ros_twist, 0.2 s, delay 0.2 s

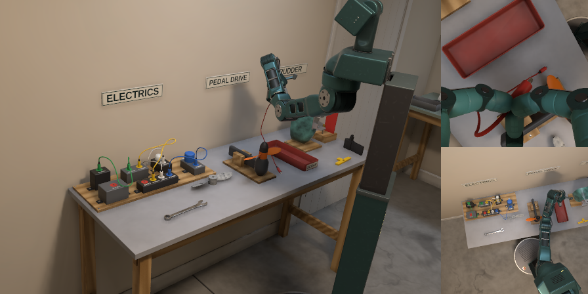R 406 -443 1102, -28 -9 -95, -10 99 -7, 2, tips 0 -11 137, 5 3 134, -9 5 137. Base. Camera -169 1563 1773, 36 -84 -41, -90 -43 9

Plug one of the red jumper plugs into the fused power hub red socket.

twist: {linear: {x: 0.013, y: -0.006, z: 0.239}, angular: {x: -0.52, y: -0.58, z: -0.04}}
gripper: {position: 0.000}
thumb: {thumb_x: 0.000, thumb_y: 0.000, thumb_z: 0.000}
index: {index_x: 0.000, index_y: 0.000, index_z: 0.000}
middle: {middle_x: 0.000, middle_y: 0.000, middle_z: 0.000}
cmd_vel: {linear: {x: 0.000, y: 0.000}, angular: {z: 0.00}}
